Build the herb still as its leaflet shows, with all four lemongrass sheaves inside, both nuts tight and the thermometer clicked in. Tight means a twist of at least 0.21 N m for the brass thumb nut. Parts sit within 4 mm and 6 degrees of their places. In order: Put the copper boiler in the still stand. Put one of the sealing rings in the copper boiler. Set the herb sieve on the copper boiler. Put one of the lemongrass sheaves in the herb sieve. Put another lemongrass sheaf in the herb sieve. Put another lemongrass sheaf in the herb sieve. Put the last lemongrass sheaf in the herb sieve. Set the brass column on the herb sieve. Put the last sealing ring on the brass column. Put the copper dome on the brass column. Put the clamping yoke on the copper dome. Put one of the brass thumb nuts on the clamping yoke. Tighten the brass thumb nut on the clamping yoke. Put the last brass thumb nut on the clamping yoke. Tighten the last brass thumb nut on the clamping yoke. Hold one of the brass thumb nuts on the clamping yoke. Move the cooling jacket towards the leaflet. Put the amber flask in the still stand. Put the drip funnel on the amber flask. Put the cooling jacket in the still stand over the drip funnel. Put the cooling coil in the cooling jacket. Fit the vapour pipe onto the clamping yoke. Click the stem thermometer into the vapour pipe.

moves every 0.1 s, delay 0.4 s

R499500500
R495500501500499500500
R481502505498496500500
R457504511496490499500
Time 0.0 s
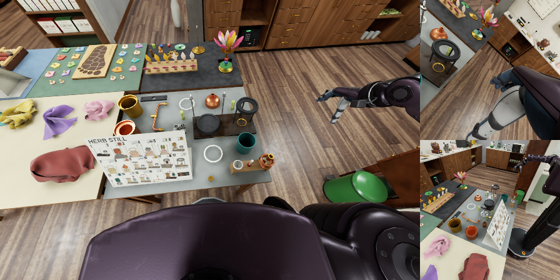C562 R601595330500600500493500600081t513490603i518589604m503590605r489590602l476588586e615548241

R432508515494484498500
R413511512493479498500
R407512503493478498500
R410511493493478498500
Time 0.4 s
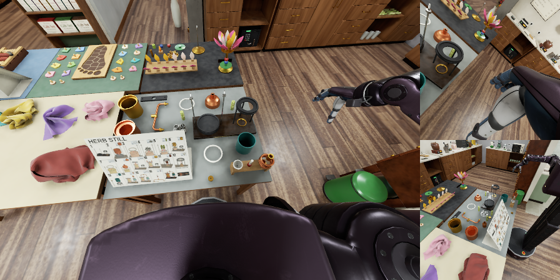C562 R593596332500600497486503599081t513490603i518589604m503590605r489590602l476588586e615548246

R423509487495480498500e482500546
R444507486496485499500
R467504489498491499500
R488501494499497500500
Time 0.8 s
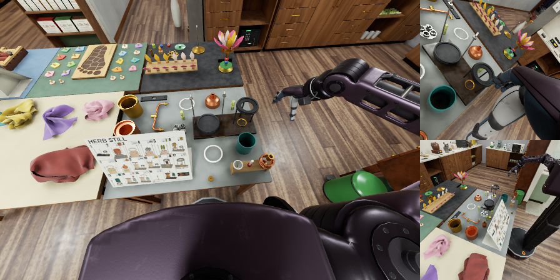C562 R562600333505599489461512591081t513490603i518589604m503590605r489590602l476588586e612548262

R497499498
hold
R499500500
hold
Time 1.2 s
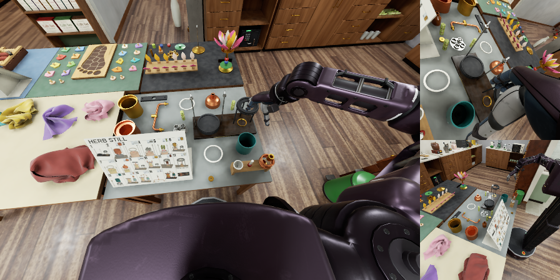C562 R542603329510598486445517582081t513490603i518589604m503590605r489590602l476588586e606549277

hold
hold
R498499499
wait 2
R499500499
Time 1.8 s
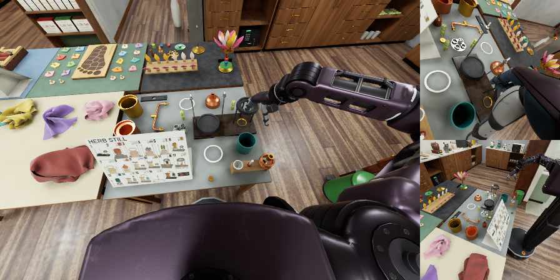C562 R542603329509599486445517582081t513490603i518589604m503590605r489590602l476588586e605549278

B501501503
B505503511
B510507523
B515511535
B518514545
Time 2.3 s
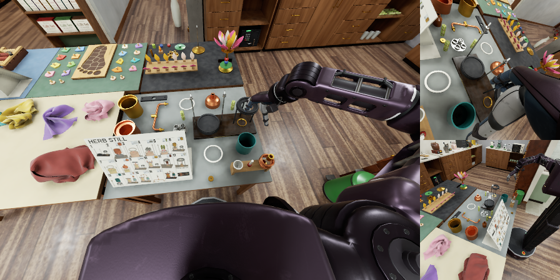C562 R542603329509599486445517582081t513490603i518589604m503590605r489590602l476588586e605549278

B522517554
B526520563
B529522570
B530523575
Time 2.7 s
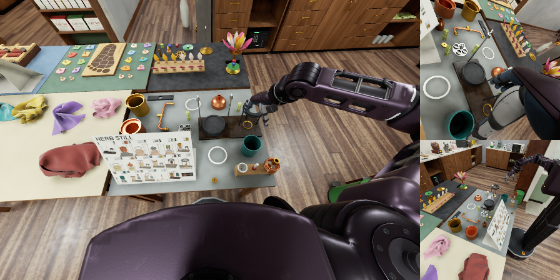C562 R541603329509599486445517582081t513490603i518589604m503590605r489590602l476588586e602549282

B532525579
B532526581
B532526581
B532525580
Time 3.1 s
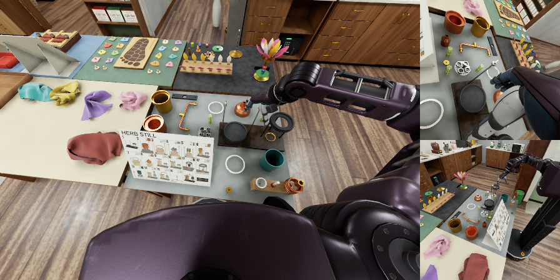C562 R541603329509599486445517582081t513490603i518589604m503590605r489590602l476588586e601549283

B531524576
B529523572
B526520564
B523517556
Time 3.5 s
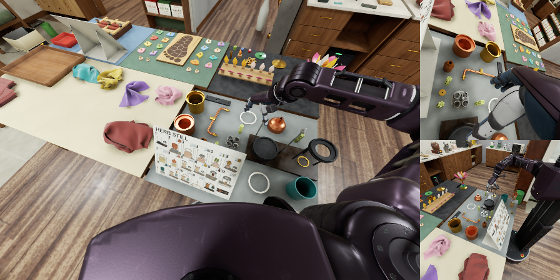C562 R541603329509598485445517582081t513490603i518589604m503590605r489590602l476588586e602549282

B520515548
B515511537
B510508526
B506504514
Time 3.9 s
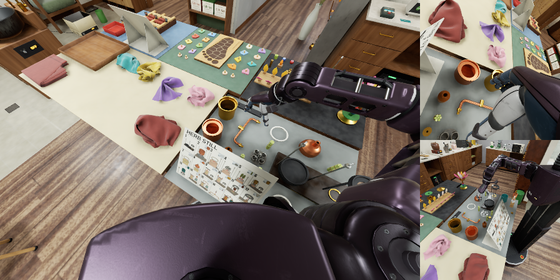C562 R542603328509598485445517582081t513490603i518589604m503590605r489590602l476588586e604549280

hold
hold
hold
hold
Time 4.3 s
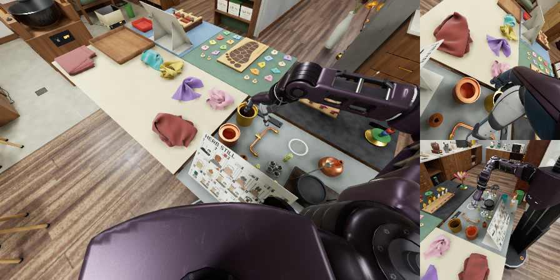C562 R542603328510598485445518582081t513490603i518589604m503590605r489590602l476588586e606549277

hold
hold
Rr500499500
Ri501500500m501500500r500483501l501493503
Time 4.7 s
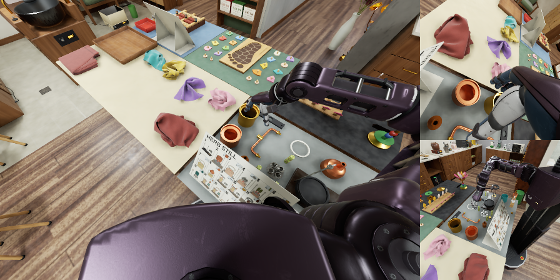C562 R542603329509599486445517582081t513490603i518589604m503590605r489590602l476588586e605549278

Ri502500500r501456489l503469505
Rm502500500r502448464l506449488
Rr502466456l505455464
Rr501489467l504479461
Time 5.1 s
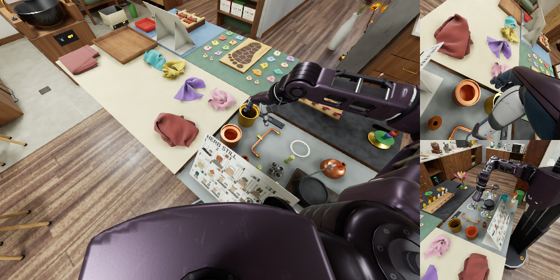C562 R542603329509598486445517582081t513490603i518589604m503590605r489590602l476588586e605549278

Rl500498477
Rr500500496l500501495
R499503500t500505501i500493501m500494500l500500498
R496522505500503500500t500512501i500485501m500488500r500500499
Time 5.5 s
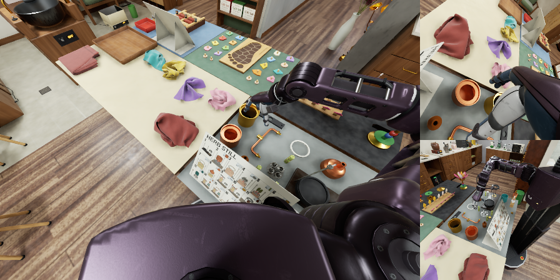C562 R542603329509599486445517582081t513490603i520589604m505590605r491534564l483532564e605549278

R493542509500505500500t500513501i500486501m500488500
R492553512500506500500t500512500i500489500m500488500
R492555513500507500500t500510500i500496500m500490500
R492556512501507500500t500505500i500497500m500495500
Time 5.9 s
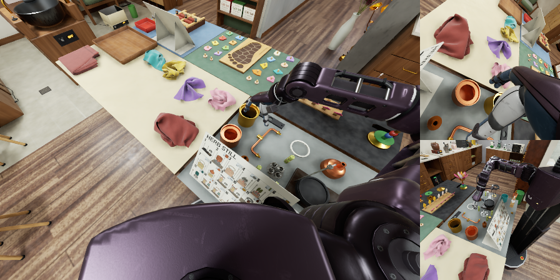C562 R542604329509599486445517582080t513493604i520584605m505586605r492534556l482533551e605550279

R492555511501506500500i501500500m500499500e483525515
R492555511501506500500t500510499i500495499m500496499r500500499l501500499
R492555512501507500500t500502500i500498500m500498500r501500500l501500500
R492553512501507500500t500510499i499495500m500494499r500500499l500500499
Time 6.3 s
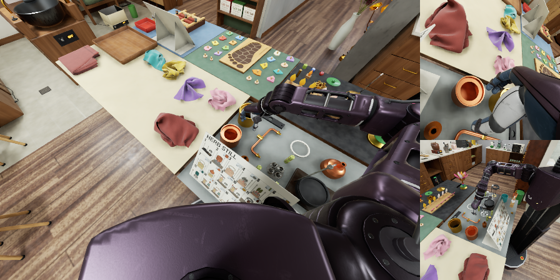C562 R539623333508598484452518586053t513506605i520571606m505572605r491534555l482533550e600557284

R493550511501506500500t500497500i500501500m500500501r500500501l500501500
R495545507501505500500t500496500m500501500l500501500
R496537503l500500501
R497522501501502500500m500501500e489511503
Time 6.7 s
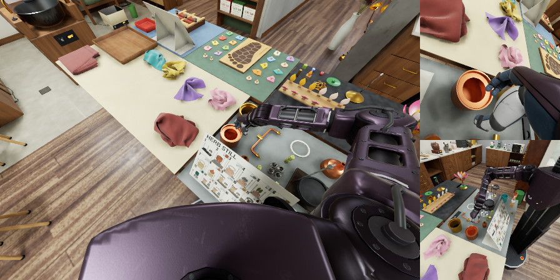C562 R536649339506598483461518590043t513513604i520568605m505568605r492534555l482533550e590572291

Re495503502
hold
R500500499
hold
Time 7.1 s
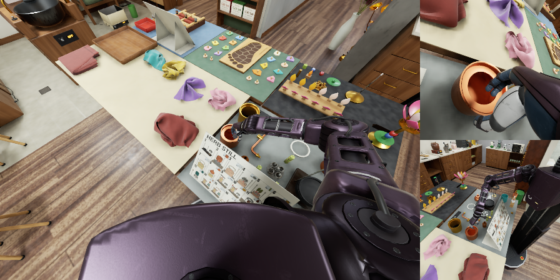C562 R534666342505598483466518592045t513511604i520569605m505568605r492534556l482533550e583581293

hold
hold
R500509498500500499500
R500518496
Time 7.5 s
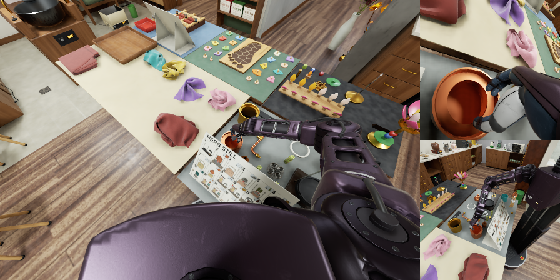C562 R534667342505599484467517593046t513510604i520569605m505569605r492534556l482533551e583581293

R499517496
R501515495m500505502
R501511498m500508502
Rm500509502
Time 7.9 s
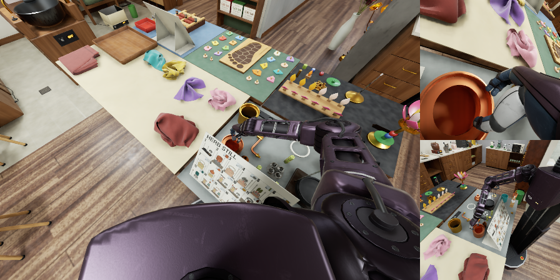C562 R534670342506599484467517593045t513510604i520569605m505566604r492534556l482533551e581583293

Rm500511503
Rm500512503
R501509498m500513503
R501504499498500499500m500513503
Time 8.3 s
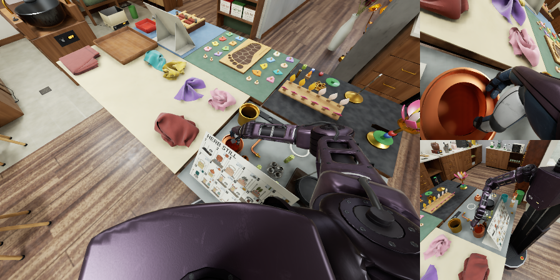C562 R534672343505599487467514593043t513510604i520569605m505562603r492534556l482533551e581585293

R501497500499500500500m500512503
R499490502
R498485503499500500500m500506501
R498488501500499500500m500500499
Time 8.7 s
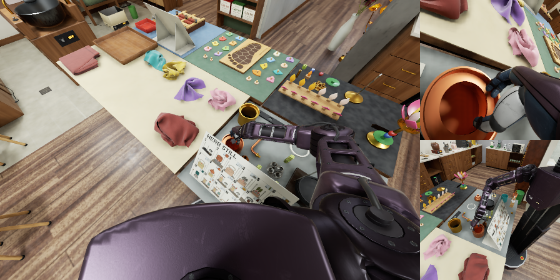C562 R534672343505599487467514593046t513510604i520569605m505567605r492534556l482533551e582585292

Rm500494499
Rm500493498
Rm500495499
R499500499500499500500
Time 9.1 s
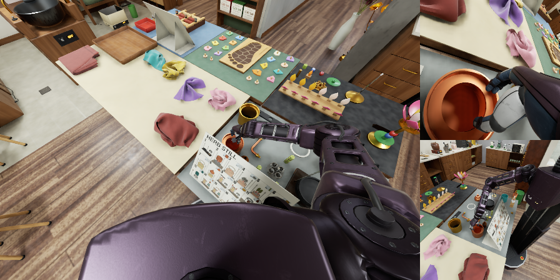C562 R534668342505599487467514593050t513510604i520569605m505577607r492534556l482533551e584582291

R501499496500493500500m500499500
R503498493499485499500
R504497490499481499500
R505497490499481500500e505483506
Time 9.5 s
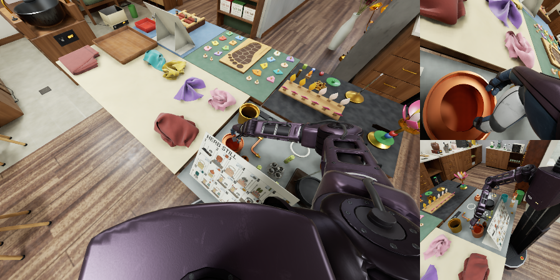C562 R534667342505599487466514593047t513510604i520569605m505570605r492534556l482533551e584582291

R505497490499481500500
R504497491499481499500
R504497490499481499500
R504497490499481500500e498483509
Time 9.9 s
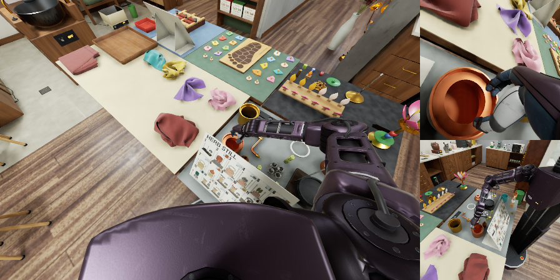C562 R536666340508599487451515586047t513510604i520569605m505569605r492534556l482533551e585579292

R505497490499481500500e499487506
R505498490499481499500e502496500
R504503491499484499500e504505495
R503508492499488500500e503512493
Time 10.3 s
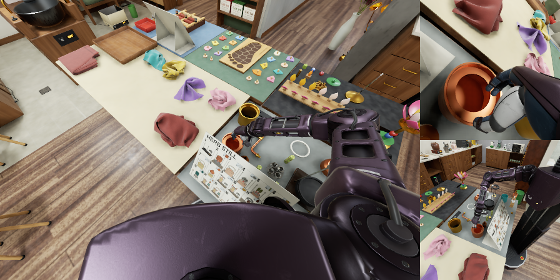C562 R538665335513599490427516566047t513510604i520569605m505569605r492534556l482533551e586570296

R502507495500493500500
hold
hold
hold
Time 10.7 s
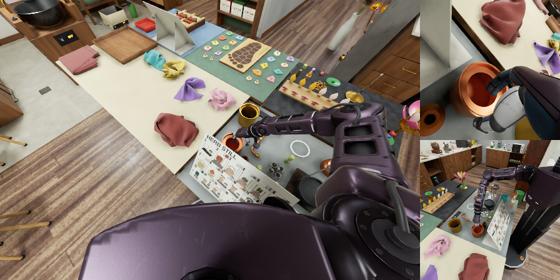C562 R541665333515598492414517548047t513510604i520569605m505569605r492534556l482533551e587569295

R500510497500499500500
R501519496
R501518497
R500511499
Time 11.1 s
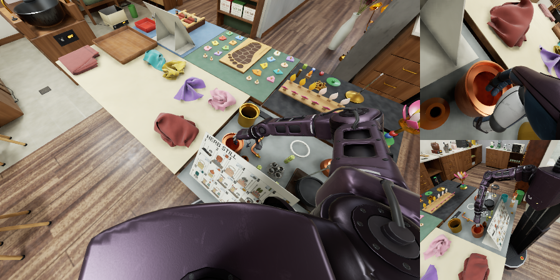C562 R541667332516598492411517543047t513510604i520569605m505569605r492534556l482533551e587571294

R500505499
hold
hold
hold
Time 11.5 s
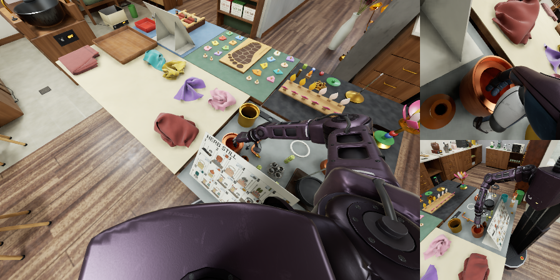C562 R542674331515598492411517542047t513510604i520569605m505569605r492534556l482533551e585577293

hold
hold
R500499499
hold
R499499499
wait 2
R500507499
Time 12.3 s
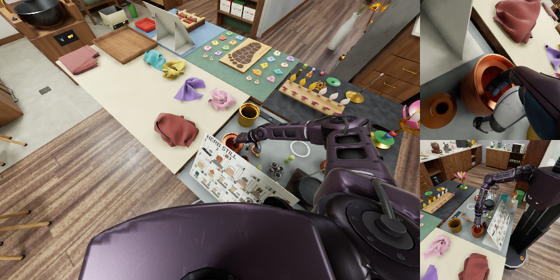C562 R542674331516599493411517542047t513510604i520569605m505569605r492534556l482533551e585577293

R501513499
R501514498500500499500
R500510499
R500506499
hold
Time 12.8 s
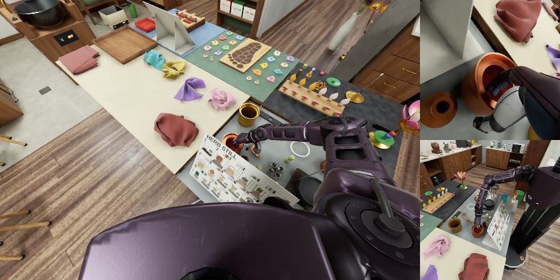C562 R543677331516598492411517542047t513510604i520569605m505569605r492534556l482533551e585580292

hold
Rt500505500i500495500m500495500
hold
Rt500505500i500495500m500495500
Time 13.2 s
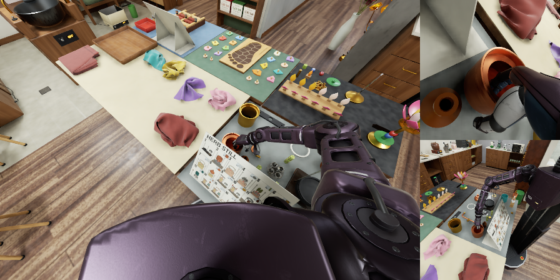C562 R543679331516598493411518542047t513510604i520569605m505569605r492534555l482533551e584582292

Rt500504500i500495500m500495500
Rt500504500i500495500m500495500
Rt500504500i500495500m500495500
Rt500504500i500495500m500495500
Rt500504500i500495500m500495500
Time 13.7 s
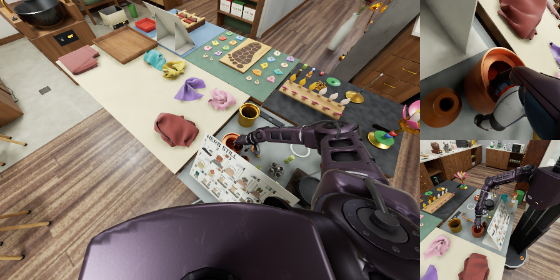C562 R543680331516598493411518542036t513515604i520563605m505564605r492534555l482533551e583582292

Rt500504500i500495500m500495500
Rt500504500i500495500m500495500
Rt500504500i500495500m500495500
Rt499504500i500501500m500495500
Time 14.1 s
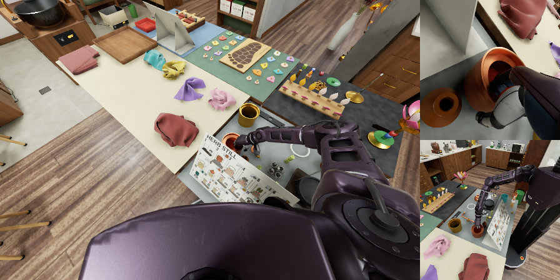C562 R543679331516598493411518542027t513519604i520558605m505558605r492534555l482533551e583582292

Rt499504500m500495500
Rt500504500i500502500m500495500
Rt500505500m500495500
Rt500505500m500495500
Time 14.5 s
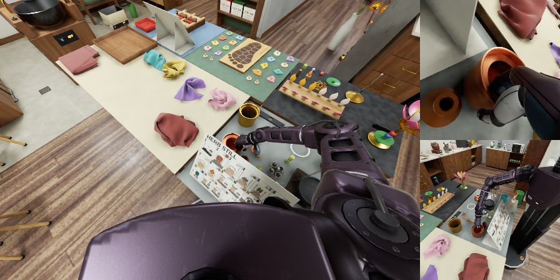C562 R543680331516598493411518542015t513524604i520552606m505551605r492534555l482533551e583582292

Rt500505500
Rt501506498i499496499m500497498l500500499
Rt502519492i499489497m499491494r500500498l501500498
Rt504530483i498484494m498485490
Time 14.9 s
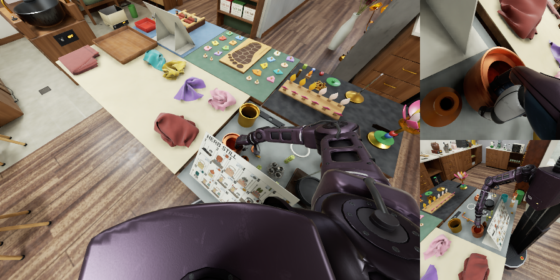C562 R543680331517598493411518542008t513529605i520555606m505545606r492534555l482533551e583582292

Rt505533481i498485494m499484490r500500498l501500498
Rt503526486i499491496m499489493r500500498l501500498
Rt502523489i499494498m499490494r500500498
Rr500500498l500500498
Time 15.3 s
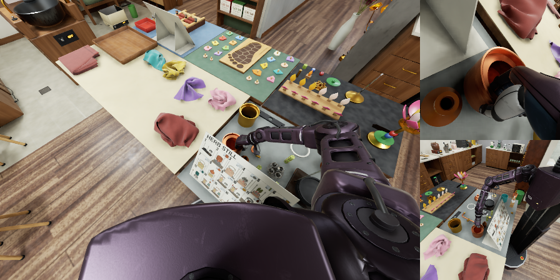C562 R543680330517598493411518542003t513531604i520551605m505543605r492534554l482533549e583582292

R498498499r500500498l500500498
R498495499
R498489499r500500498l500500498
R499479500t503526487i499491497m500488493r500500498
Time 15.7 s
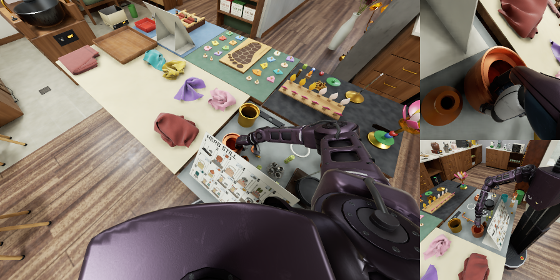C562 R543680330517598492411519542002t513532604i519549604m504542604r492534552l483533547e583582292

R499472499t504529484i499488496m500486492e511477503
R498478499t505532482i498487495m499484490r500501498l500501499e508481503
R498488499
hold
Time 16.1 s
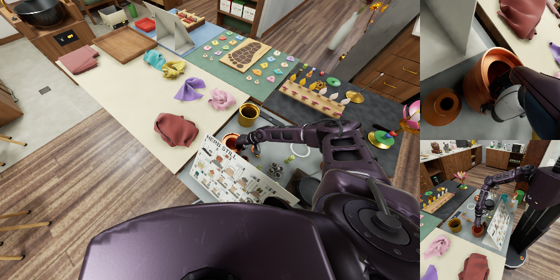C562 R543677330517598492411519542002t512532604i519550604m504543604r492534549l482533545e584580292

Ri499489496r499501499l500501499
hold
hold
R498498498501500502500
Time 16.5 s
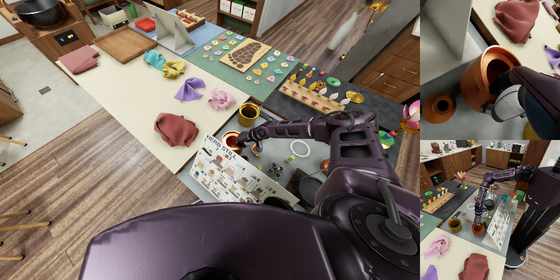C562 R543671330517598492411519542001t512532604i519549603m506543605r492535547l482534543e586574294

hold
R498498498
hold
hold
